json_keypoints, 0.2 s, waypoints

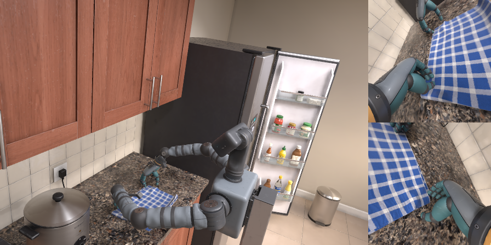R 566 -238 932, -16 -12 -98, 79 58 -20, 57, tips 15 10 125, 21 82 126, 4 83 125, -13 84 122, -28 86 110. L 562 38 928, 2 -5 -100, -46 88 -5, 8, tips 15 -36 124, 21 -59 125, 4 -60 126, -13 -59 122, -28 -61 109. Camera -118 1004 1886, 37 -86 -35, -89 -43 14
{"right": {"points": [585.2, -224.2, 1050.0, 535.5, -260.7, 940.1, 596.5, -216.1, 924.8], "thumb": [15.1, 10.4, 124.5], "index": [21.3, 82.4, 125.8], "middle": [3.8, 82.7, 125.4], "ring": [-12.8, 83.6, 121.9], "little": [-27.9, 85.8, 109.6]}, "left": {"points": [559.6, 43.2, 1047.8, 555.9, 50.3, 927.3, 569.0, 25.3, 928.7], "thumb": [14.8, -35.8, 124.2], "index": [21.2, -58.5, 125.3], "middle": [3.9, -59.7, 125.7], "ring": [-12.8, -58.7, 121.6], "little": [-28.0, -60.7, 109.3]}}

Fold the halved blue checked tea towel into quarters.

{"right": {"points": [584.8, -224.3, 1047.5, 534.3, -261.5, 938.2, 595.5, -216.7, 922.1], "thumb": [15.3, 10.3, 124.5], "index": [21.3, 84.3, 125.3], "middle": [3.8, 82.8, 125.4], "ring": [-12.7, 83.8, 122.0]}, "left": {"points": [560.1, 45.2, 1045.1, 555.9, 53.2, 924.6, 569.1, 28.0, 925.8], "thumb": [14.8, -35.4, 124.6], "index": [21.2, -58.6, 125.3], "middle": [4.9, -58.6, 125.7], "ring": [-12.8, -58.8, 121.6], "little": [-28.0, -60.8, 109.2]}}
